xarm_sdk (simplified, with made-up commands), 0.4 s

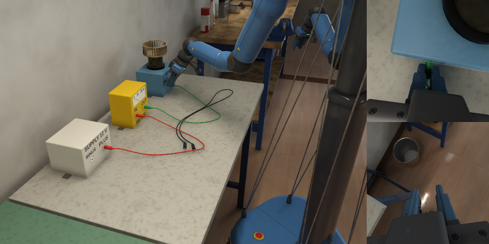R 417 -391 175, 48 -15 -87, -30 -95 0, 28. L 635 266 61, 38 27 -88, 56 -83 0, 12. Base. Camera -670 1138 733, 70 -51 -49, -59 -81 -1
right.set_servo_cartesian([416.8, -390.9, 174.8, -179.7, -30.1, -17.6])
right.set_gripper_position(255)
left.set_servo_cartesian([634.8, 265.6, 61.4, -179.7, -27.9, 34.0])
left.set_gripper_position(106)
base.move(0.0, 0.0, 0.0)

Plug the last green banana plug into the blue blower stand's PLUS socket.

right.set_servo_cartesian([418.5, -389.8, 174.5, -179.8, -30.0, -17.5])
left.set_servo_cartesian([647.7, 274.2, 63.8, -179.8, -30.3, 34.1])
left.set_gripper_position(2)
